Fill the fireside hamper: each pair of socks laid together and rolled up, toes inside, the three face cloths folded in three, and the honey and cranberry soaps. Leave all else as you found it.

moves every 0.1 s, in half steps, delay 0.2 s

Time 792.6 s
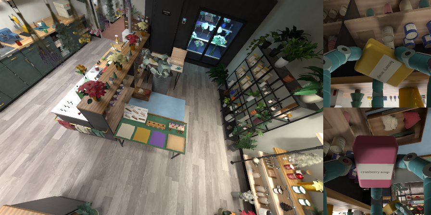C555 R471838730481589459559477423053t500463646i529515646m471516646e463826807 L459831673458589516511522403053t500536646i529484646m470484646e535800620

R504552502e498556501 L503552501e496556501
R503548501e500552500 L502546499e497552502
R502544499e500550500 L502546499e497552502
R503546501e499552498 L504546502e497552502
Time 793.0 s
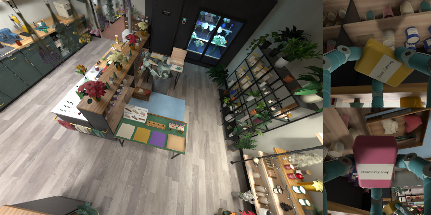C555 R471847730481589459559477423053t500463646i529515646m471516646e463836807 L460840673457589516511522403053t500536646i529484646m470484646e534810619

R503546501e499552498 L504548502e494554502
R504546502e500552500 L506544501e497550502
R504546499e500550500 L503546501e497552502
R503546501e500552500 L503544501e497552502
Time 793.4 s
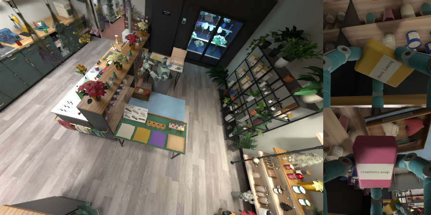C555 R471857730481589459559477423053t500463646i529515646m471516646e463845807 L459850673457589516511523403053t500536646i529484646m470484646e534819619

R503546501e499552498 L503546501e495552503
R503546501e500552500 L503548501e496552501
R504546499e500550500 L504546499e497550502
R504546499e500552500 L504546499e497552502
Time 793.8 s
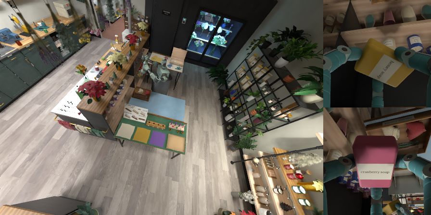C555 R471866730481589459559478423053t500463646i529515646m471516646e463854807 L459859673457589516511522403053t500536646i529484646m470484646e534829619

R503546501e500554500 L504546499e497554502
R503546501e499552498 L503546501e495554503
R503540501e500546500 L503540501e496548505
R503528501e501536497 L503528501e497538507
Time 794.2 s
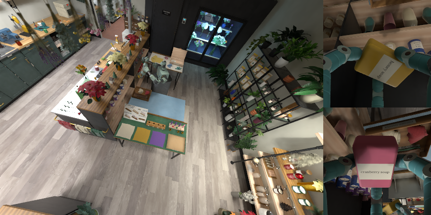C555 R471875730481589459559477423053t500463646i529515646m471516646e463864807 L460868673458589516511522403053t500536646i529484646m470484646e535838619

R503514501 L503514501
hold
hold
hold
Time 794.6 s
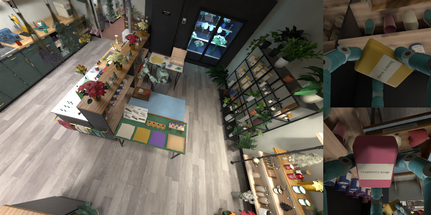C555 R471882730481589459559478423053t500463646i529515646m471516646e463870807 L459875673458589516511523403053t500536646i529484646m470484646e535845620

hold
L502504499500502500500
L497524488495510496500
L492546474492520491500
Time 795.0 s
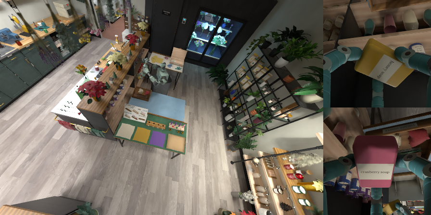C555 R471882730481589459559478423053t500463646i529515646m471516646e463870807 L459875673457589516511522403053t500536646i529484646m470484646e535845620

L489562464488528489500
L487566461488530489500
L488566463488530489500
L488566463488530489500
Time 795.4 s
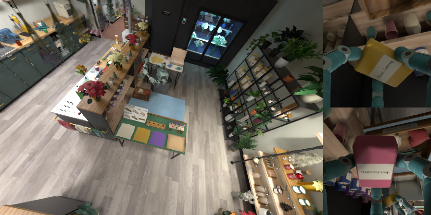C555 R471882730481589459559478423053t500463646i529515646m471516646e463870807 L458883668464592516500517401053t500536646i529484646m470484646e533848619

R504498502 L489564464488530489500
L486566464488530489500
L486564464487530487500
L486566464487530487500
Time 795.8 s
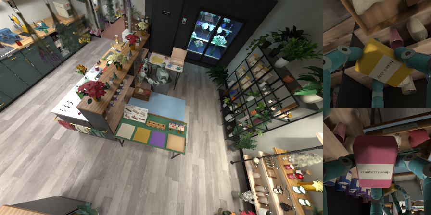C555 R471882730481589459559478423053t500463646i529515646m471516646e463870807 L455895662474595515482511402053t500536646i529484646m470484646e531853618

L489564464486530490500
L489566464486530490500
L489564464486530490500
L487566465488530489500
